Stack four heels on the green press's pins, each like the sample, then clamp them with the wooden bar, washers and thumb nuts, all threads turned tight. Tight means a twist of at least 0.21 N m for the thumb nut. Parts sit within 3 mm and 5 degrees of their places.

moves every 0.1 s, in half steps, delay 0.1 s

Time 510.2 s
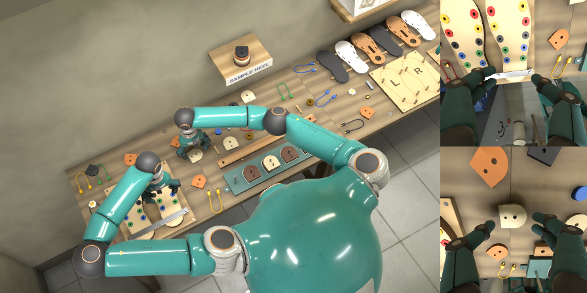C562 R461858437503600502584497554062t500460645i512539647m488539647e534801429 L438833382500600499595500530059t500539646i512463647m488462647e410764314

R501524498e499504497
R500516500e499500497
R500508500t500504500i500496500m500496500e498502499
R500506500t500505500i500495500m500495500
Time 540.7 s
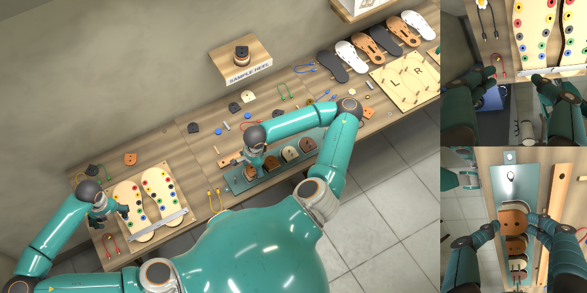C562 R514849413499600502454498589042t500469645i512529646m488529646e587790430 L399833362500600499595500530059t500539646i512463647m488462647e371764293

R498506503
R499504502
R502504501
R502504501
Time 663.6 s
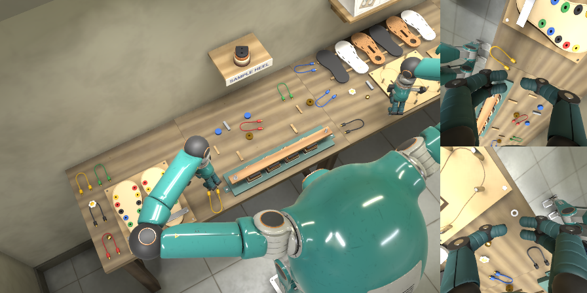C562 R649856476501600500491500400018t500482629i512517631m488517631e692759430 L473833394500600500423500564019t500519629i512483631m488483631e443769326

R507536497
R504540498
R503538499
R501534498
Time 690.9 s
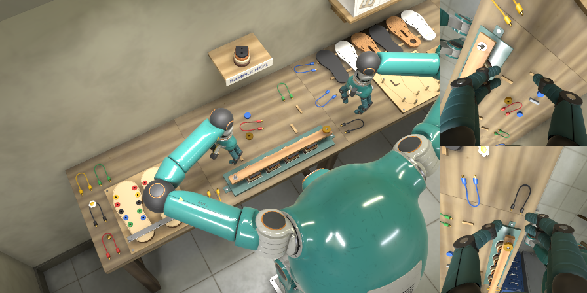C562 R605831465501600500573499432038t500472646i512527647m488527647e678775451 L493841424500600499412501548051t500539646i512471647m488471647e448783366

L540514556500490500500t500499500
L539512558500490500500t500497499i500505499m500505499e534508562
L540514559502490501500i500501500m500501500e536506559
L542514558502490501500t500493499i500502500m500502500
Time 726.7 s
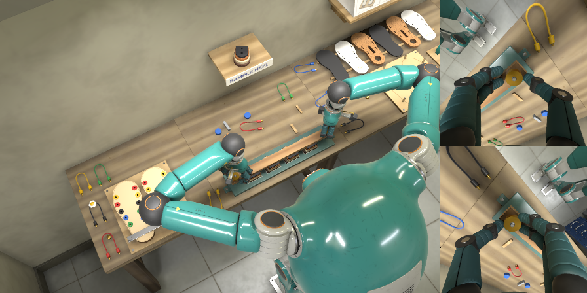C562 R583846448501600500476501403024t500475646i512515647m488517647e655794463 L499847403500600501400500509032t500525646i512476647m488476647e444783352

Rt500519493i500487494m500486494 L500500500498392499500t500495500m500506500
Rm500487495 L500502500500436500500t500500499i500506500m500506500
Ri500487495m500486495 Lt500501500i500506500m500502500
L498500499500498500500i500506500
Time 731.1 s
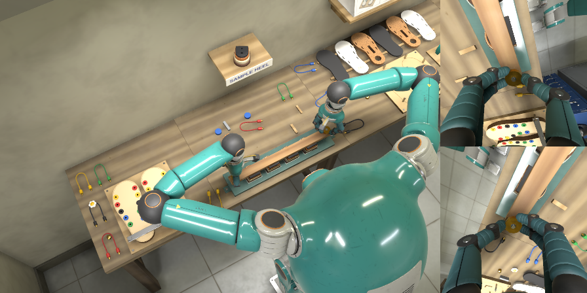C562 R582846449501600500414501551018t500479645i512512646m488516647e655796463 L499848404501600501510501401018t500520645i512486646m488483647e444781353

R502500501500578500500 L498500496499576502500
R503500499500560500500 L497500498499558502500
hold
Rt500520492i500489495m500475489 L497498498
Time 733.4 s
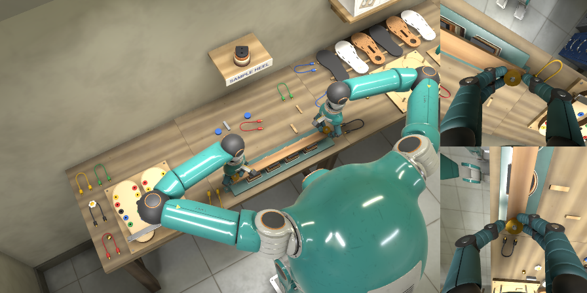C562 R582846448501600500432501573028t500475645i512516646m488523647e655797463 L498848403500600500450501413030t500525645i512479647m488477647e444781352

R502498504500422500500t500503501i500502501m500498499 L501498503500404500500m500496499
R500498500500424500500i500501501m500499500 L500500500500402500500t500500501i500497500m500499500
R498498499500452500500t500505500 L500500500498400499500i500501500e501496503
R497498498t500506500 L500500500501400498500
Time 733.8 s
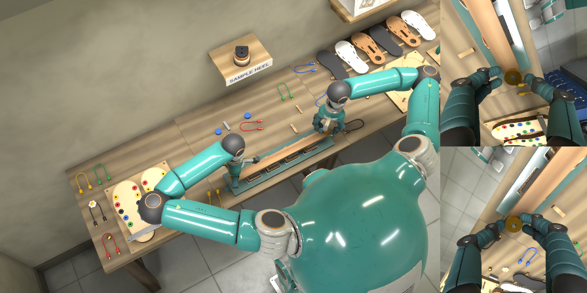C562 R583846448501600500405501532026t500478646i512520647m488523647e655796463 L499848403500600500521500402038t500527645i512472646m488473646e444781353

Rt500505498i500495498m500496499 L500500500500400500500
Rt500513495i500488496m500489497 L500500500500402500500
Rt500521490i500482493m500483494 L500500500500402500500
Rt500523489i500484494m500484494 L500500500501400498500t500495499i500503500m500504500
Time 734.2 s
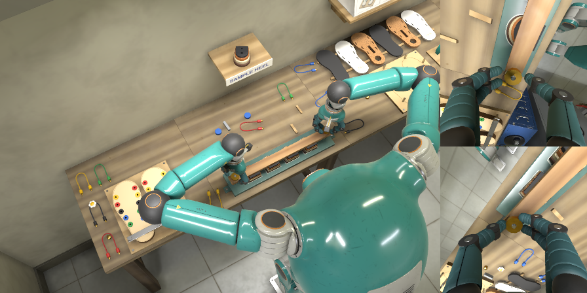C562 R583846448501600500405501531019t500480645i512515645m488518646e655796463 L499848403500600500582500443037t500527646i512473646m488473646e444782353

Rt500523489i500485494m500484494 L500500500501400498500t500494499i500504500m500505500e499496497
Ri500485495m500485495 L500500500500408500500t500495500
L502500501500442500500t500496500i500504500m500505500
L502500501t500501500i500504500m500505500
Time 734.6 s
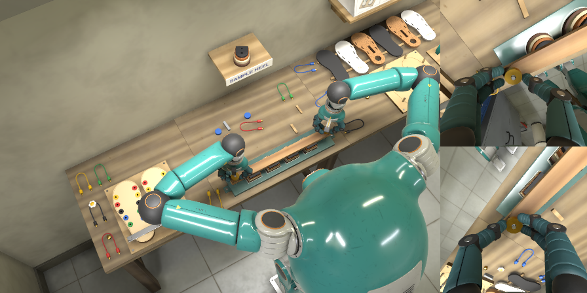C562 R583846448501600500405501531018t500481645i512514645m488518646e655796463 L499847403500600500600500501028t500522645i512477646m488478646e444782353

L502500501i500504500
Lt500502500i500504500m500505500
Li500504500m500499500
Li500499500m500501500
Lt500491497i500505498m500507497
Lt500483494i500512496m500514495
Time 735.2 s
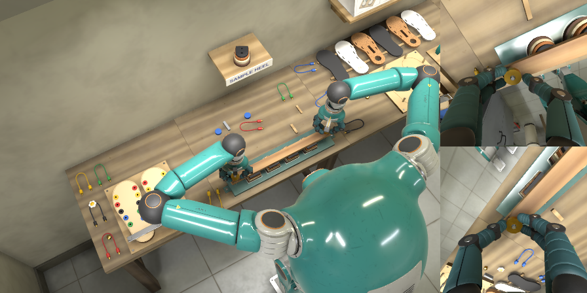C562 R583846448501600500405501531018t500481645i512514646m488518646e655796463 L499847404500600500600500502026t500524645i512480646m488480647e444782353

Lt500477491i500517494m500519493
Lt500480492
R497498501500526500500 L500498500500526500500t500480491i500517494m500519493
R497500501500566500500 L500498500500566500500
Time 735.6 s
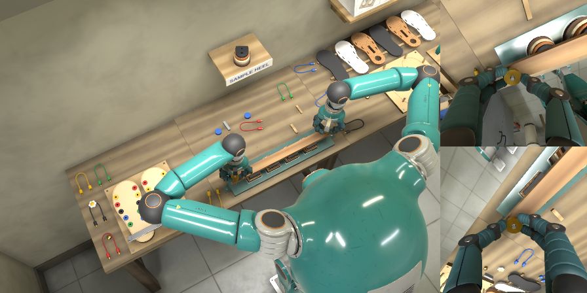C562 R583846448501600500406501533018t500481645i512514646m488518646e655796463 L499848404500600500600500500020t500519644i512482646m488482646e444782353

R497500501500568500500e499496502 L500500500500566500500
R498500503502536501500t500522490i500488495m500482493 L501500503500534500500i500518493m500516493
R500500504 Li500519493m500514495
R500500504500504500500
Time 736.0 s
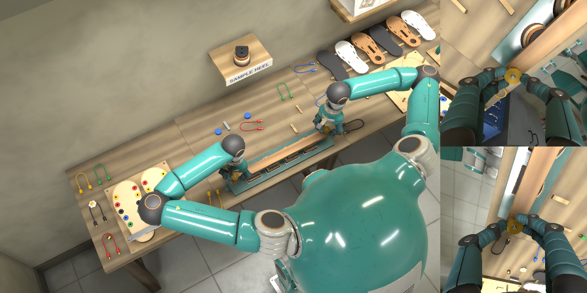C562 R582846448501600500422500563018t500481645i512511645m488520646e655796463 L499848403500600500594500466018t500518644i512481646m488486646e444782353

hold
hold
R500500504500544500500 L503500507500542500500
R500500504500580500500 L503500507500578500500e501494506
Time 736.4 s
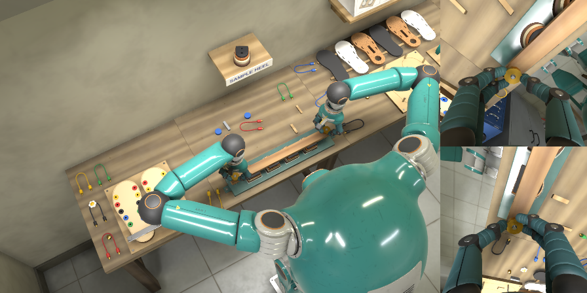C562 R582846448501600500425501566018t500481645i512511645m488520646e654796463 L499848403500600500592500462018t500518644i512481646m488486646e444782353

R501500506500562500500i500491496m500479492 L504500505501558498500
L504498505501522498500
Rt500519492i500496498
hold
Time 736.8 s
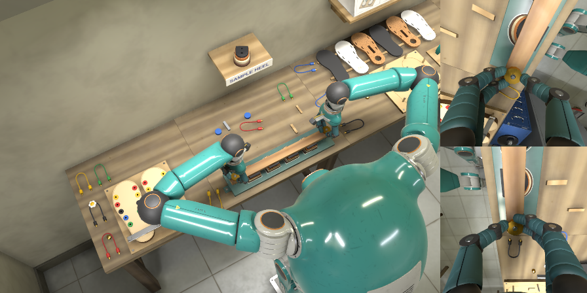C562 R582846448500600500451500587013t500484644i512507644m488521646e654797463 L498848403500600500575500433018t500519644i512481646m488486646e444781353

Rm500478491
hold
L506500506500508500500
L506500506500544500500
L507498504500574500500
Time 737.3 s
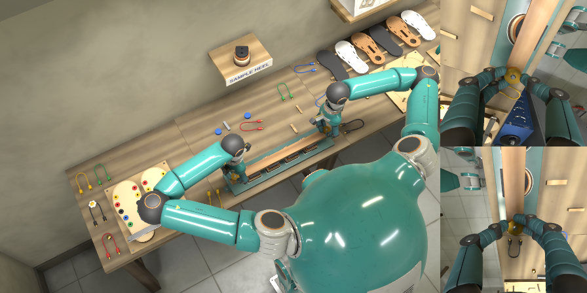C562 R582846448500600500451500587013t500484644i512508644m488521646e654797463 L498848403500600500565500424018t500519644i512481646m488486646e444781353

L507500504501556498500
L507500504501522498500
hold
L508500503500502500500t500481492i500520492m500512495
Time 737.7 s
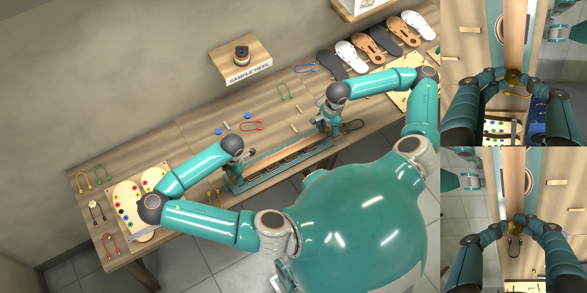C562 R582846448500600500451501587013t500484644i512508644m488521646e654797463 L498848403500600500545500411018t500518644i512481646m488486646e444781352

hold
hold
L508500503500544500500
L508500503500578500500
L509500504498558499500
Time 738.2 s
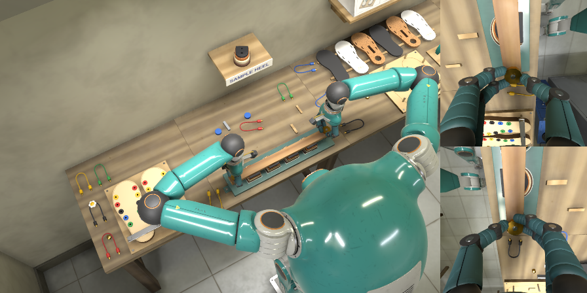C562 R582846448500600500451501587013t500484644i512508644m488521646e654797463 L498848403500600500518500402018t500518644i512481646m488486646e444781353

L509500504499522497500
Ri500497498m500477490 L509500501501506498500
hold
hold
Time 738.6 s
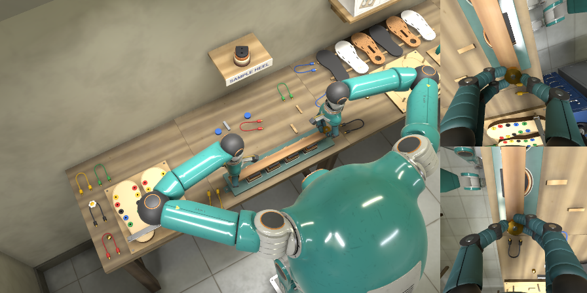C562 R582846448500600500451501587013t500484644i512508644m488521646e654797463 L498848403500600501509501400018t500519644i512481646m488486646e444782352

L509500501498542499500e501492506
L509500501500578500500
L506500502500558500500
hold
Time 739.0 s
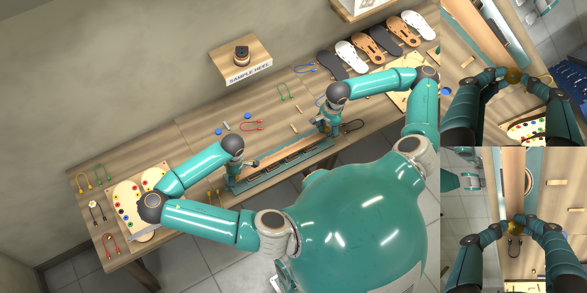C562 R582846448500600500451501587014t500484644i512508644m488521646e654797463 L498848404500600500474500403018t500519644i512482646m488486646e444780353

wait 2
Rt500510497i500499500m500488496 Lt500489496i500510496m500505498
Rt500499500i500500499m500499500 Lt500499500i500501500m500500501
Rt500499500i500502500m500501500 Lt500501500i500499500m500498500
Rt500498500i500503500m500503500 L510500499t500502500i500497500m500497500
Rt500497500i500504501m500504500 Lt500503500i500496500m500496500
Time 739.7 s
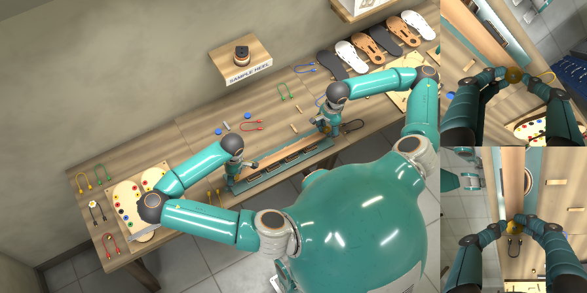C562 R582846448500600500451501587018t500481645i512509644m488522647e654797463 L498848404500600500472500404023t500522645i512480646m488485646e444781353

Rt500492500i500515501m500508500 L508500498500502500500t500508500i500492500m500488500
Rt500484500i500525502m500512500 Lt500514500i500489500m500482500
Rt500487500i500526501m500508500 Lt500510500i500490500m500483499
Rt500492500i500518501m500504500 Lt500505500m500491500
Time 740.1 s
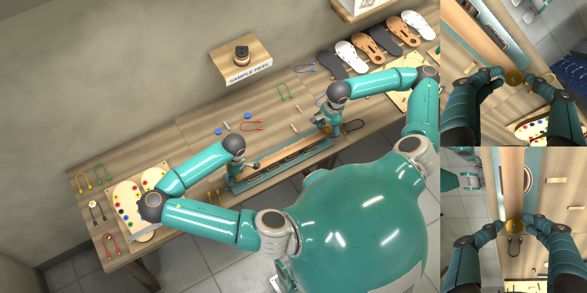C562 R582846448501600500452500588046t500468645i512529646m488532647e655796463 L499848404500600500471500404047t500534645i512470646m488469646e444781353

Ri500505501 Lm500498500
Ri500499501
hold
R500494500i500498500 L500494500
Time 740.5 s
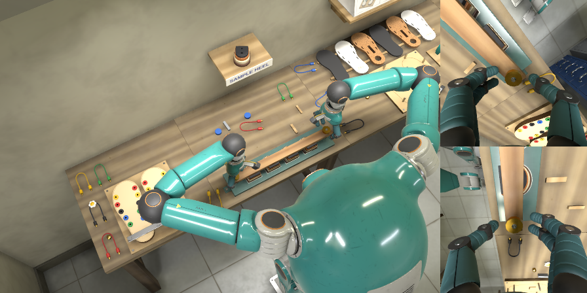C562 R582846448501600500452500588051t500466645i512534647m488533647e655796463 L499848404500600500471500404050t500534645i512467646m488466646e444781353

R500482500 L500482500
R502462501i500499500 L498462499
R506442502 L497442493
R516432501 L493432486
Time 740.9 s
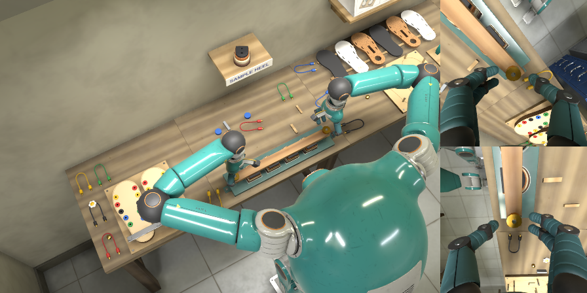C562 R583838449500600500452500588050t500466645i512533647m488533647e655792464 L499840403500600501471501404050t500534645i512467646m488467646e444777352

R529430499501500498500 L485430476
R539440499 L480438468498500499500
R542454498 L478452467
R536468499 L481468471
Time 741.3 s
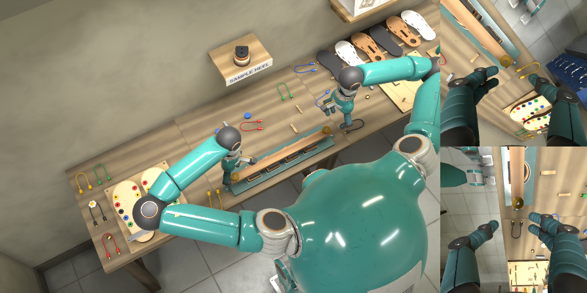C562 R591825448501600500452500588050t500466645i512533647m488533647e662783462 L495826397500600500471500404050t500534645i512467646m488467646e443769342

R523480501 L487480480
R513490501 L493490488
hold
hold
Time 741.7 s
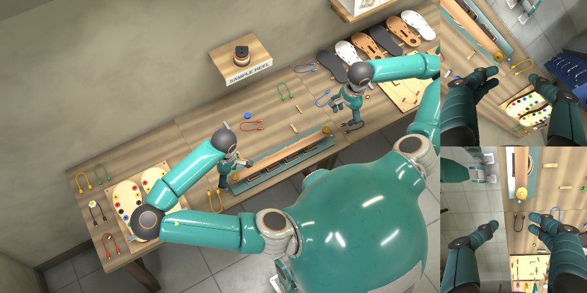C562 R594822448501600500452500588050t500466645i512533647m488533647e666780460 L493824394500600500471500404050t500534645i512467646m488467646e443767338

hold
R500494500498490499500t500504500i500495500m500495500
R498488499498478499500
R498492499500458500500t500504500i500495500m500495500
R497498498500440500500i500498500m500498500
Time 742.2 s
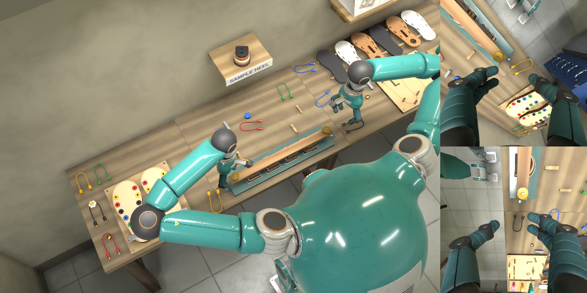C562 R594820448501600500442501581044t500469645i512529647m488529647e665780460 L493824394500600500471500404050t500534645i512467646m488467646e443767338

R494508498500430500500t500509498i500493498m500493498
R489516498500426500500t500502500i500498500m500498500e492504505
R488520497500424500500t500508499i500493499m500493499e491494503
R486518500500424500500t500498501i500502501m500502501 L498500499
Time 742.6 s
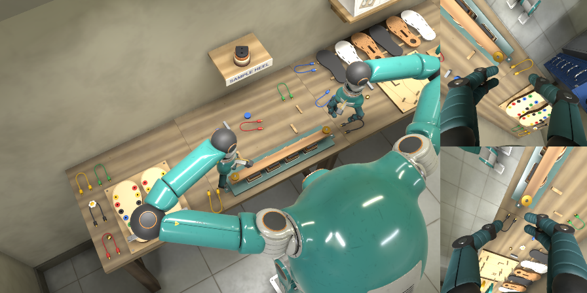C562 R592823447502600500409501540034t500474644i512525646m488525646e663781461 L493824394500600500471500404050t500534645i512467646m488467646e443767338

R483520501499424502500
R482520503499424502500t500496501
R480520501500424500500
R478522500500424500500
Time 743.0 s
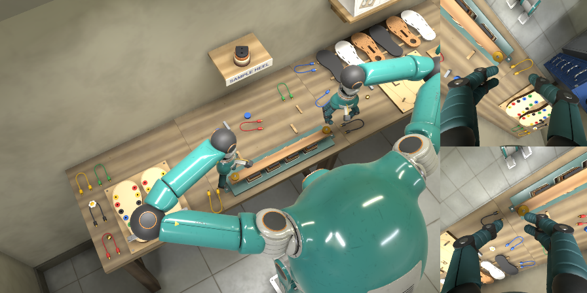C562 R589827448501600500401501484037t500473645i512526647m488526647e658786463 L493824394500600500471500404050t500534645i512467646m488467646e443767338

R477528502500424500500e481512507
R479532503500428500500e484502506
R485536502500442500500e491508503
R490538501499458502500e496520500
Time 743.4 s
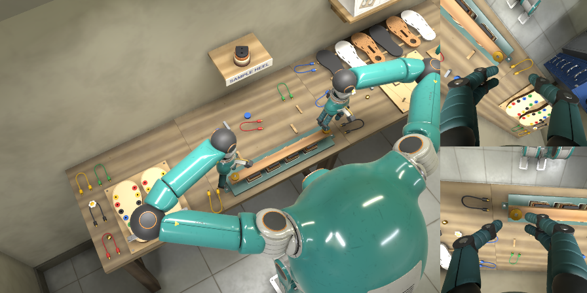C562 R584833448502600500424501435037t500472645i512527647m488527647e654789464 L493824394500600500471500404050t500534645i512467646m488467646e443767338

R496528502501476503500
R500518500500488500500
R500506500
R500502500
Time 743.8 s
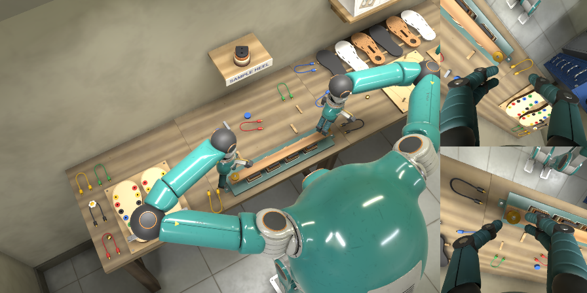C562 R583839449502600500436501423037t500472645i512527647m488527647e654791464 L493824394500600500471500404050t500534645i512467646m488467646e443767338

hold
hold
R500500500
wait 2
R500510500502500501500
R501520503
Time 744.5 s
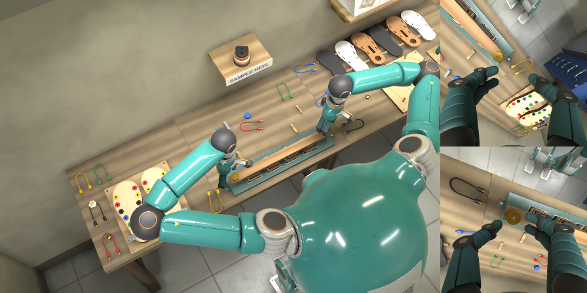C562 R583839449501600500436501423037t500472645i512527647m488527647e655792464 L493824394500600500471500404050t500534645i512467646m488467646e443767338

R501526503
R500526500
R500520500
R500512500t500504500i500496500m500496500
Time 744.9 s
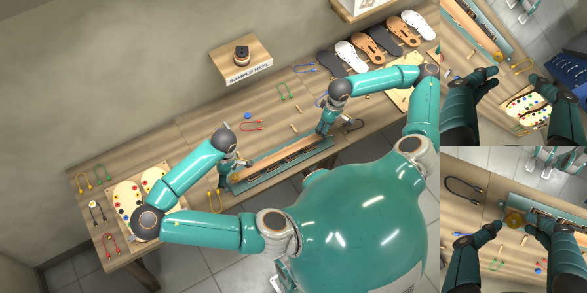C562 R583845449501600500436501423037t500472645i512527647m488527647e655795463 L493824394500600500471500404050t500534645i512467646m488467646e443767338

R500506500t500505500i500495500m500495500
R500504500t500505500i500495500m500495500
Rt500505500i500495500m500495500
Rt500505500i500495500m500495500
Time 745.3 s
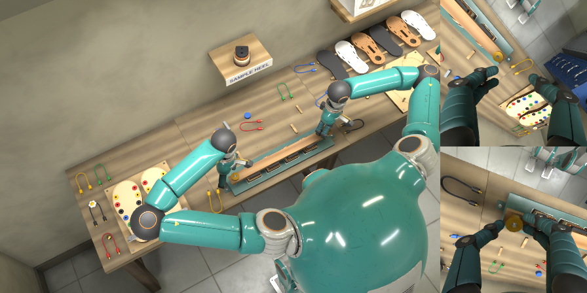C562 R583846449501600500436501423028t500477645i512522647m488522647e655795463 L493824394500600500471500404050t500534645i512467646m488467646e443767338

Rt500505500i500495500m500495500
Rt500499500i500495500m500495500
R500500500500506500500t500504499i500497499m500497499
R500500500500542500500t500513495i500491497m500491497
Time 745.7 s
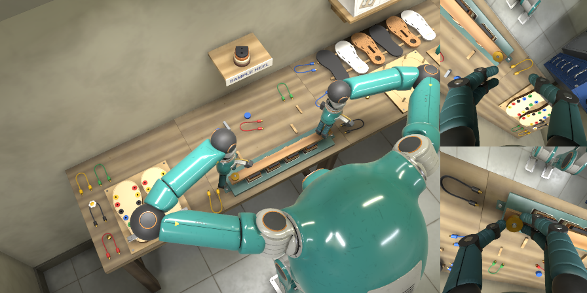C562 R583846449501600500436501424023t500479646i512519647m488518647e655795463 L493824394500600500471500404050t500534645i512467646m488467646e443767338

R503502499500574500500t500522491i500485494m500485494
R501500498500556500500t500524489i500483493m500483493
R501500498t500524489i500482493m500483493
R500500500 L500500500
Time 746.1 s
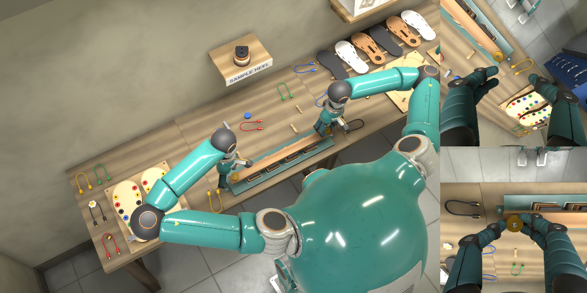C562 R583846449501600500412501452019t500481645i512516646m488518646e655796463 L493824394500600500471500404050t500534645i512467646m488467646e443767338

Ri500484494m500482493
hold
Rt500518493i500489496m500486495
R500500500500508500500t500517493i500490496m500487495
R500500500500542500500
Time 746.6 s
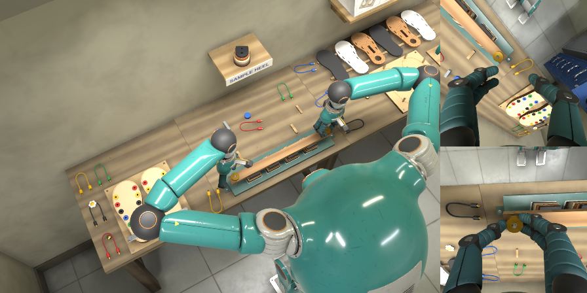C562 R583846449501600500411501454019t500481645i512516646m488518647e656796463 L493824394500600500471500404050t500534645i512467646m488467646e443767338

R500500500500572500500m500486495
R499500502500556500500t500518493i500489496m500483494
R501500503500522500500t500520491i500489496m500480492
Rt500522490i500487495m500478491
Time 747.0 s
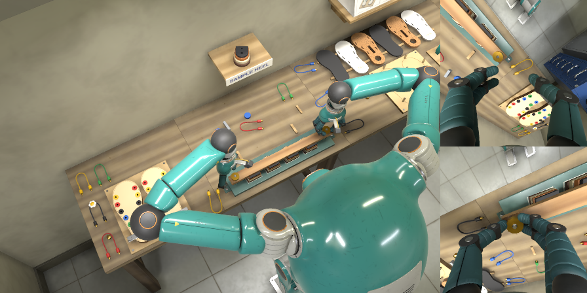C562 R583846448501600500401501487018t500482645i512515645m488520647e656797463 L493824394500600500471500404050t500534645i512467646m488467646e443767338

hold
hold
R498500503500542500500
R500500504500576500500
R500500504500556500500
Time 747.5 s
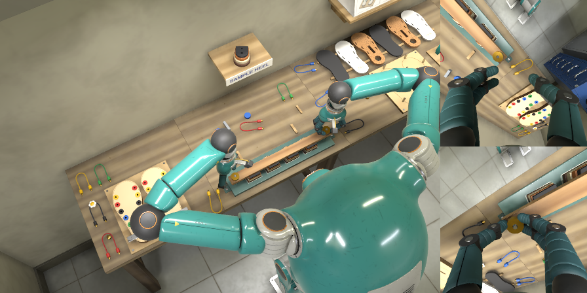C562 R583846448501600499401501514017t500483645i512512645m488520647e656797463 L493824394500600500471500404050t500534645i512467646m488467646e443767338

R499500509503522499500i500491496m500477491
hold
Ri500494497m500476490
hold
hold
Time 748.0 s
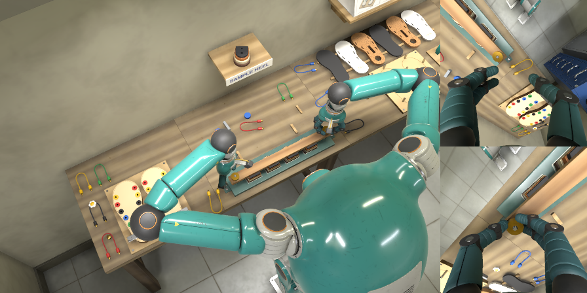C562 R583846447501600500403501523015t500483644i512511645m488520647e655798463 L492824394500600500471500404050t500534645i512467646m488467646e443767338

R501500506t500511496i500497499m500487496
R499502502t500501500i500499500m500499500
R499502502500502500500t500498500i500502500m500501500
Rt500497500i500503500m500502500
Rt500497500i500505500m500503500
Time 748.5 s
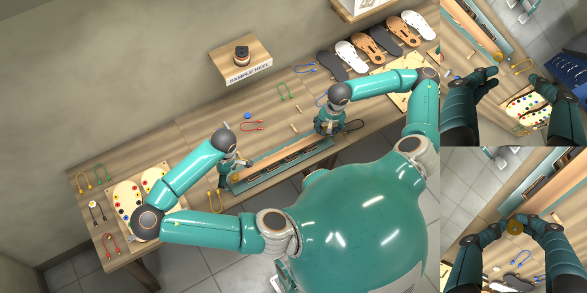C562 R583846447501600500403501524019t500481645i512511645m488522647e655798463 L493824394500600500471500404050t500534645i512467646m488467646e443767338

Rt500492500i500513501m500508500
Rt500490500i500518501m500508499
R500500500t500492500i500519501m500505499
Ri500509501m500501500
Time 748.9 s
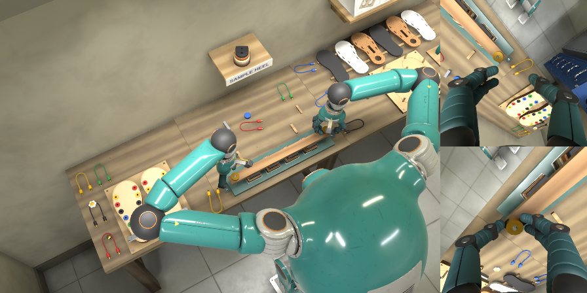C562 R583847448501600500403501524037t500473645i512525646m488529647e655798463 L493824394500600500471500404050t500534645i512467646m488467646e443767338

Ri500502501 L500498500t500497500i500503500m500503500
R498490499 L503492502500492500500t500495500i500505500m500505500
R502476501t500498500i500500501m500502500 L508482505500480500500
R525452513i500501500m500502500 L529482518500460500500t500499500i500501500m500501500e506490542
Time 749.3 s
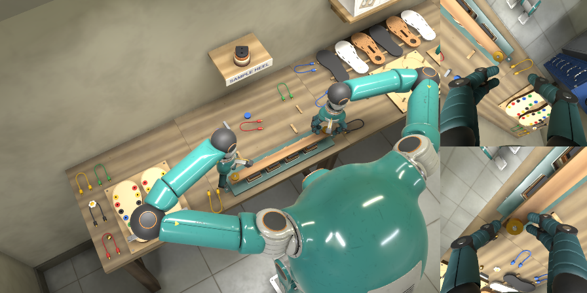C562 R583845447501600500403501524042t500470645i512530647m488529647e655797463 L493822394500600500476500403044t500531645i512470646m488469646e443766339

R554434527e559436483 L552490533500442500500t500495499i500504499m500504499
R586442543 L571500545500434500500t500498500i500502500m500502500
R612458555 L581510552500432500500t500495499i500504499m500503499
R624470558499500497500 L587518553500432500500t500500501i500500501m500501501
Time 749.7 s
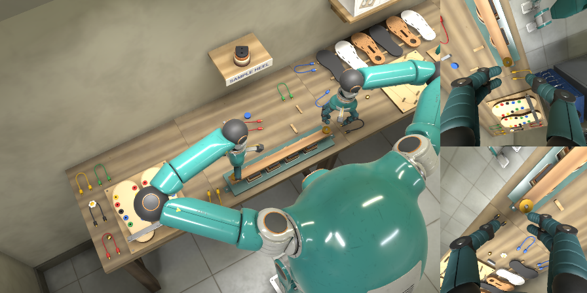C562 R597833454500600500403500524045t500468645i512531647m488531647e674781454 L505821402500600500518500402038t500528645i512473646m488472646e447766359

R625470557 L589520554500434500500t500496500i500503500m500503500
R623468553499498497500 L590520556500434500500t500502501i500499501m500500501e558502606
R621464552 L590518556501434498500e566498597
R611468545 L590518556501434498500e571500589
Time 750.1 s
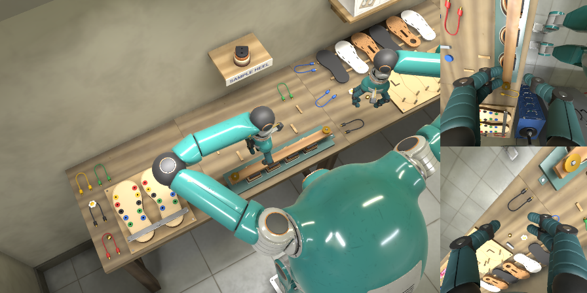C562 R624826466501600499403501524046t500468645i512531647m488531647e690757431 L525825414500600499563500422035t500526645i512474647m488474646e460767383

R595476537e510436433 L590518556501436498500t500501500
R566492526 L592514557503436499500
R536510514 L593516555500436500500
R514512504 L593514555500436500500
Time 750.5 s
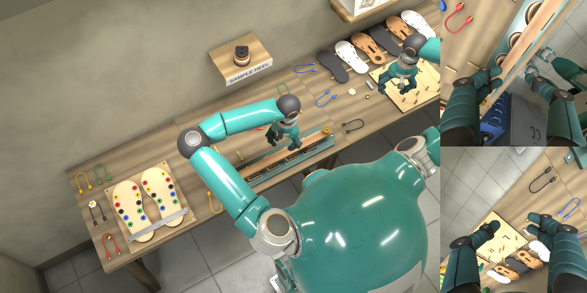C562 R642822473500600500403501524046t500468645i512531647m488531647e692748422 L545829426500600499592500461038t500528646i512473647m488473647e478768400

L591512554501434498500
L591512551503434499500
L589512550503434499500
R500502500 L587514549501432498500
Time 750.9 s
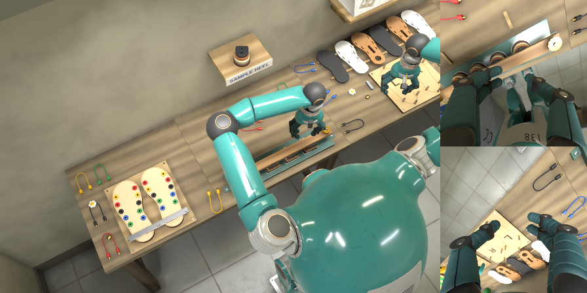C562 R642823473501600500403501524046t500468645i512531647m488531647e692748421 L565832438500600499600500510038t500528646i512473647m488473647e499769410

L582520546500432500500
L564526537500440500500
L543530525503450499500
L523526512503468499500
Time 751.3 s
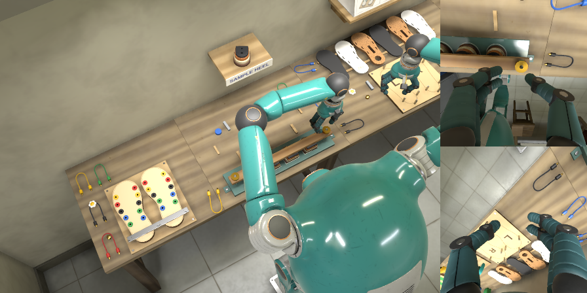C562 R643824473501600500403501524046t500468645i512531647m488531647e692748422 L581837447500600499584501554038t500528646i512473647m488473647e516772414

L508520505501486498500
L501510503
L500504500500500500500
hold
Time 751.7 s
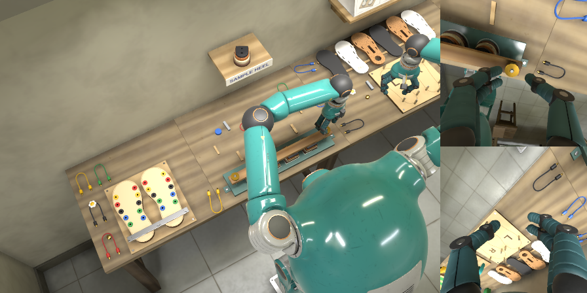C562 R642824473501600500403501524046t500468645i512531647m488531647e692748422 L583840448500600500578500563038t500528646i512473647m488473647e517773414

hold
hold
L496510500
L494520498
